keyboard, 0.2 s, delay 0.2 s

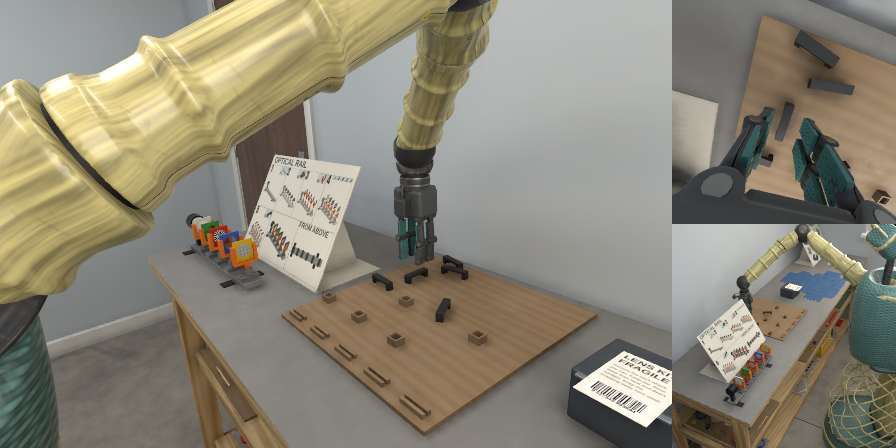R 151 349 869, -1 100 -1, 58 0 -81, 36. Base. Camera 1284, -2 30 95, 100 8 0

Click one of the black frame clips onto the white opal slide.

> a1 f11
